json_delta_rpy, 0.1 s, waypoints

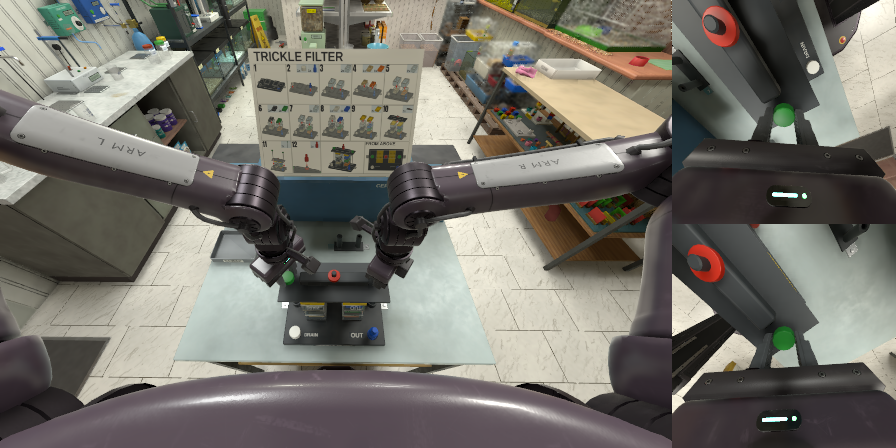R 361 -112 215, 0 0 -100, 81 -58 0, 31. L 363 119 216, 0 0 -100, -81 58 0, 30. Base. Head 0 52. Camera 131 0 725, 61 0 -79, 0 -100 0

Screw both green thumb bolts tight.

{"right": {"position": {"x": 0.2, "y": 0.8, "z": 0.7}, "rotation": {"roll": 0.0, "pitch": 0.1, "yaw": 0.1}, "grip": 0.33}, "left": {"position": {"x": 1.1, "y": 1.0, "z": 0.6}, "rotation": {"roll": 0.3, "pitch": 0.1, "yaw": 0.2}, "grip": 0.35}, "base": {"forward": -0.6, "left": 0.6, "turn_left": 0.0}, "head": {"pan": -0.1, "tilt": 0.0}}
